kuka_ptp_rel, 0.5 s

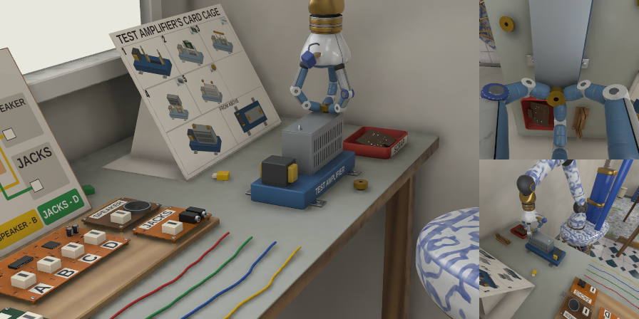R joints 40 24 54 101 -22 66 28, 494 14 111, 0 -1 -100, 99 -14 0, 18, tips 0 -22 132, 13 7 132, -12 8 132. Torso joints 406. Camera -462 1105 503, 70 -64 -32, -68 -73 -2

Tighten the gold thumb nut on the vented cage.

PTP_REL {A1 -8.91, A2 -4.34, A3 -13.31, A4 0.97, A5 6.97, A6 -2.16, A7 57.81}
GRIP(3.3)
